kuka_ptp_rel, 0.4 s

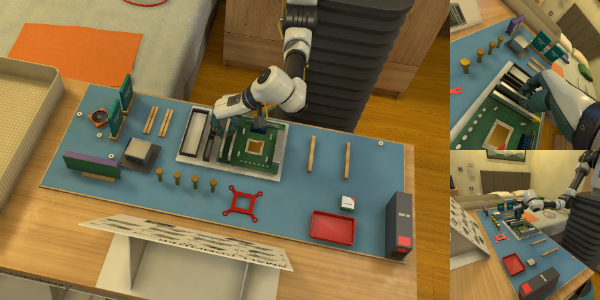R joints 27 -5 71 -42 -95 86, 512 -292 71, 3 0 -100, 4 -100 0, 1, tips 15 39 125, 24 55 126, 7 55 126, -10 43 56, -22 42 51. Torso joints 454. Base. Camera 1260 -193 1113, -55 -7 -83, -20 98 5

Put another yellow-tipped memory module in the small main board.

PTP_REL {A1 -0.01, A2 0.21, A3 -0.69, A4 0.25, A5 0.56, A6 0.41}
GRIP(0.0)
